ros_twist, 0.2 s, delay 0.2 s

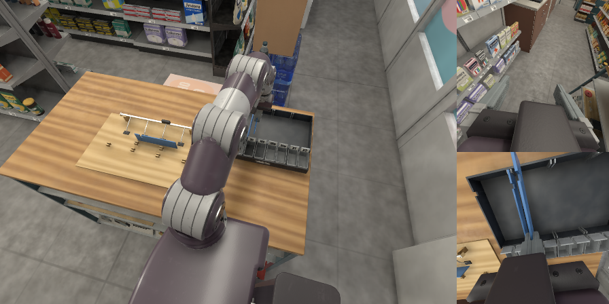R -3 -707 983, 1 1 -100, -100 -2 -1, 3. L 333 410 1184, 85 18 -49, 21 -98 0, 94. Base. Head -75 58. Camera -47 -68 1719, 14 -51 -85, -97 -26 0

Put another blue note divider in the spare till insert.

right_twist: {linear: {x: 0.000, y: 0.000, z: 0.000}, angular: {x: 0.00, y: 0.00, z: 0.00}}
right_gripper: {position: 0.000}
left_twist: {linear: {x: 0.000, y: 0.000, z: 0.000}, angular: {x: 0.00, y: 0.00, z: 0.00}}
left_gripper: {position: 0.094}
cmd_vel: {linear: {x: -0.135, y: 0.000}, angular: {z: 0.00}}
head: {pan: 0.00, tilt: 0.00}
